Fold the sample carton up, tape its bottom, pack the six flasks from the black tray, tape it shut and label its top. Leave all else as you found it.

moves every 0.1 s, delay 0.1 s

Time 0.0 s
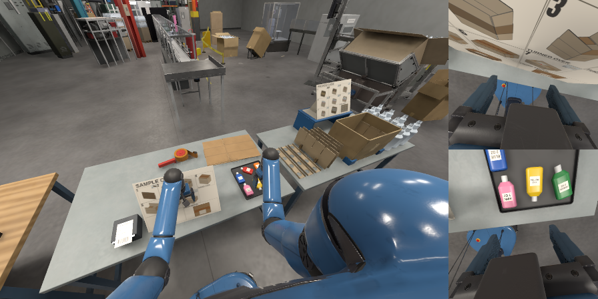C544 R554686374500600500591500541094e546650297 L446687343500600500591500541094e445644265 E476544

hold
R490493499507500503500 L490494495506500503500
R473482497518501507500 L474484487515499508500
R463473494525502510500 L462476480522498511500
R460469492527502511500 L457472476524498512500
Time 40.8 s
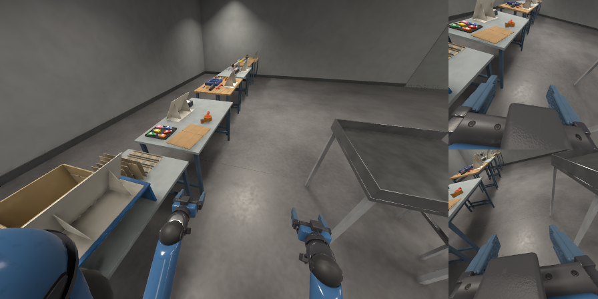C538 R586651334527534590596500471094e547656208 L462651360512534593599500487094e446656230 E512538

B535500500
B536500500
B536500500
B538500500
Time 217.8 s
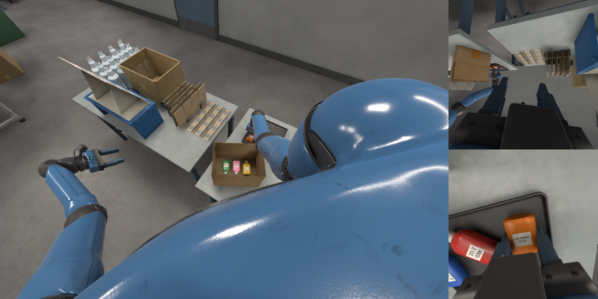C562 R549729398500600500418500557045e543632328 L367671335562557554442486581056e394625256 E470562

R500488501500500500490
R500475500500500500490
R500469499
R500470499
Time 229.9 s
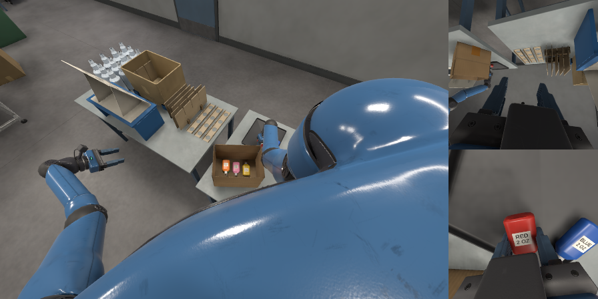C562 R566733384500600500597500523045e549641313 L367671335562557554442486581056e394625256 E470562

R500469499
R500470499
R500481499
hold
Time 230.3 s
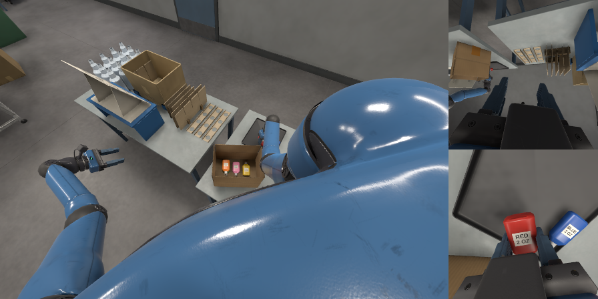C562 R566721384500600501597500523045e548643309 L367671335562557554442486581056e394625256 E470562

hold
hold
R494482503508498498500
R487463505517497496500
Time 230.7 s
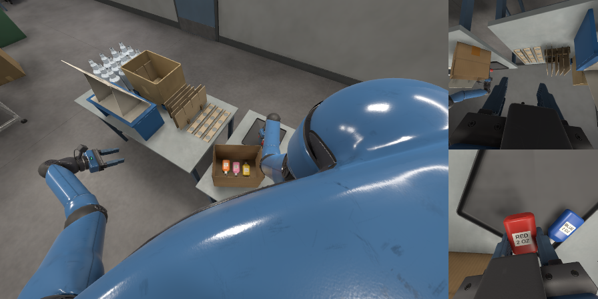C562 R566720384500600502597499523045e547644305 L367671335562557554442486581056e394625256 E470562

R480452499520497496500
R475447492519498497500
R471446485517502499500
R470449480513506502500
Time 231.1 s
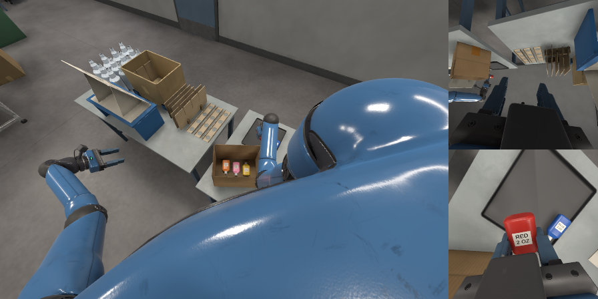C562 R557698383505595530596487524045e541650285 L367671335562557554442486581056e395625256 E470562

R469452476511506504500
R466455472509505505500
R463460468507505506500
R461466463505504506500
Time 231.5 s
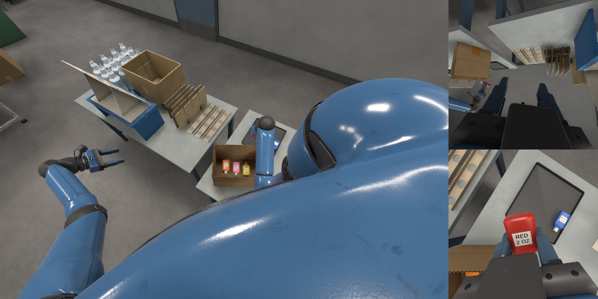C562 R542677372504589545598489514045e539651268 L367671335562557554442486581056e394625256 E470562

R462480456500504507500
R466496449494505507500
R478517448487508505500
R492534451483510503500
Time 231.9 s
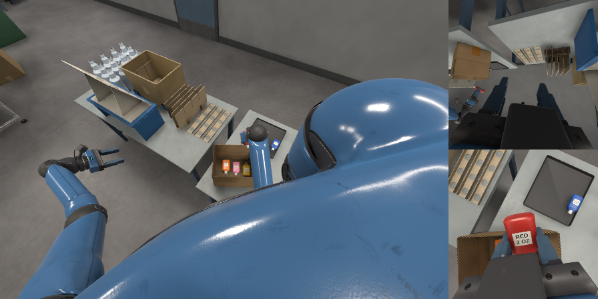C562 R527671352499591542600498506045e543649255 L367671335562557554442486581056e395625256 E470562

R500529467487508501500
R501512487
R500502497498501500500
hold
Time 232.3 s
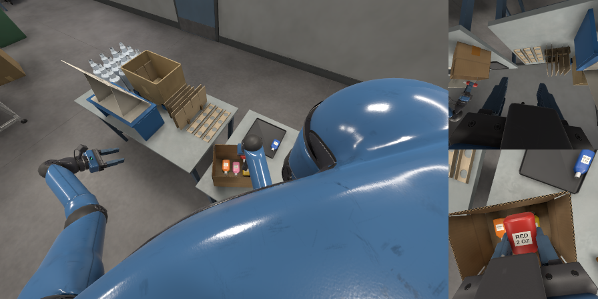C562 R526681341501596528600500497045e544648250 L367671335562557554442486581056e394625256 E470562

R500502500499500500500
R501521499493500500500
R502545497486500500500
R504557496483500501500
